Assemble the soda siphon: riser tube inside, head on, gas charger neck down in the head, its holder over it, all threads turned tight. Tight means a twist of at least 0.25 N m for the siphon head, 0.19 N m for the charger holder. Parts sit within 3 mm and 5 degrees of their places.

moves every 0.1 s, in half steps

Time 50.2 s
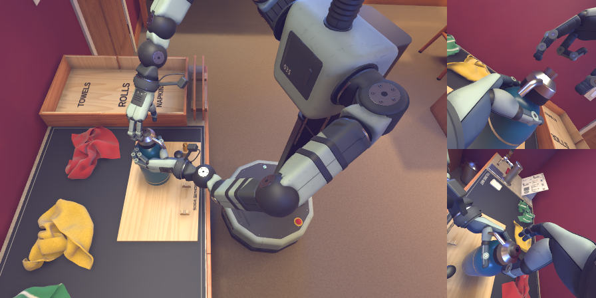C556 R455655371499600500458499409065t512501604i520577605m505578606r492534555e497561433 L454679370448503585585496552066t515501606i520428606m505417606r491413603e537635311

R562462566497446514500
R582486589495430518500
R586496595493426518500
R582512589495422520500
R573532578495416522500
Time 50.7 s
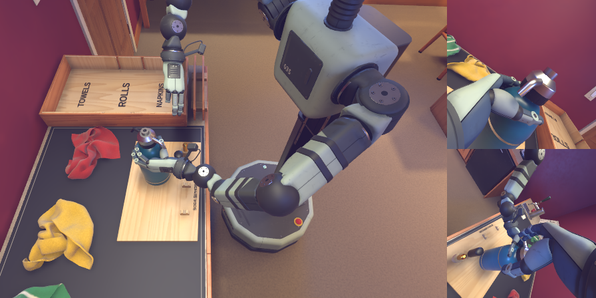C556 R475654393485598490522493403065t512501604i520577606m505578606r492534555e502553452 L454679370448503585585496552066t515500606i520428606m505417606r491412603e537635311

R551564555495414522500
R528598532495414520500
R509620511495422518500
R498626500495430518500
R494622494495450514500
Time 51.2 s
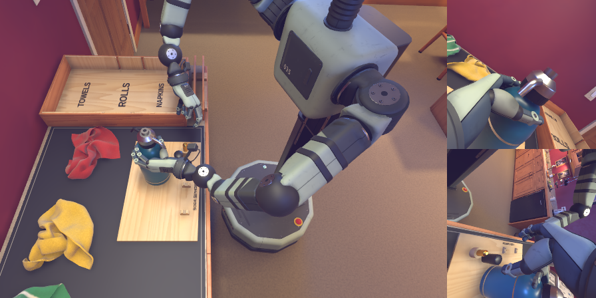C556 R480681398481594473580499441065t512501604i520577606m505578606r492534555e487570446 L454679370448503585585496552066t515501606i520428606m505417606r491413603e537635311

R491610491
R491588491
R494562492
R496534496
hold
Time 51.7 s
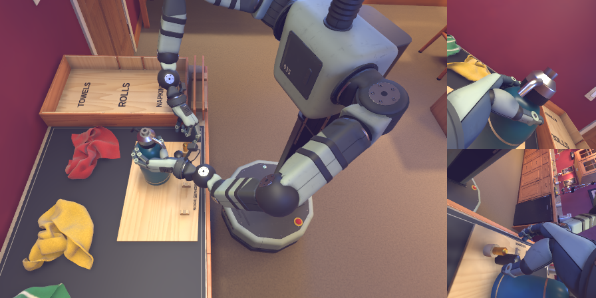C556 R478699396481594471583500444065t512501604i520577606m505578606r492534555e478589440 L454679370448503585585496552066t515501606i520428606m505417606r491412603e537635311

R500502500500500500500
Li499501500m500511500r499506501
hold
hold
R498514496t500503500i500499500m500498500
R496530492t500506500i500495500m500495500
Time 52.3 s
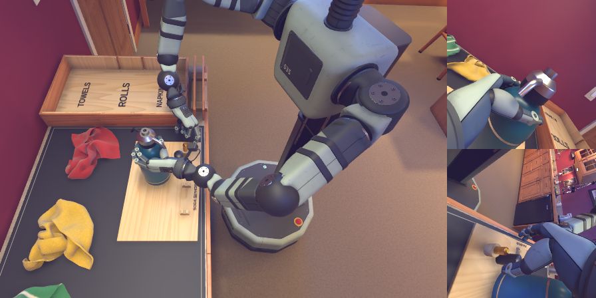C556 R478701395481594471583500444062t513502604i520577605m505577606r492534555e478590439 L454679370448503585585496552066t515500606i519428606m505417606r491412603e537635311

R495540490t500509500i500492500m500492500
R494540492t500511500i500490500m500490500
R496538494t500512500i500489500m500489500
R498532496t500501500i500499500m500498500
R500520498t501510499i499495500m500495499r500500499
